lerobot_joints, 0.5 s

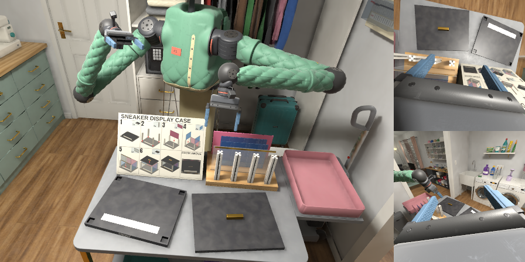R joints 44 31 -16 144 -119 66 8, 575 -62 1402, 55 84 -7, 83 -52 20, 110. L joints 76 77 -70 136 -112 87 72, 618 375 1162, 44 8 -90, 24 -97 3, 110. Torso joints 766. Base. Camera 1466 571 1767, -76 -27 -59, -37 93 5
{"right_j1.pos": 44.0, "right_j2.pos": 31.4, "right_j3.pos": -16.4, "right_j4.pos": 143.8, "right_j5.pos": -118.8, "right_j6.pos": 65.9, "right_j7.pos": 8.2, "right_grip.pos": 100, "left_j1.pos": 76.0, "left_j2.pos": 76.5, "left_j3.pos": -69.5, "left_j4.pos": 135.6, "left_j5.pos": -112.1, "left_j6.pos": 87.0, "left_j7.pos": 71.9, "left_grip.pos": 100, "t1.pos": 766.3, "forward.pos": 0.0, "left.pos": 0.0, "turn_left.pos": 0.0}

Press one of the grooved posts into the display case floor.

{"right_j1.pos": 43.5, "right_j2.pos": 31.4, "right_j3.pos": -16.5, "right_j4.pos": 143.9, "right_j5.pos": -119.0, "right_j6.pos": 65.6, "right_j7.pos": 8.0, "right_grip.pos": 100, "left_j1.pos": 77.7, "left_j2.pos": 77.1, "left_j3.pos": -73.7, "left_j4.pos": 135.6, "left_j5.pos": -113.2, "left_j6.pos": 88.1, "left_j7.pos": 74.9, "left_grip.pos": 100, "t1.pos": 769.9, "forward.pos": -0.2, "left.pos": 0.0, "turn_left.pos": 0.0}
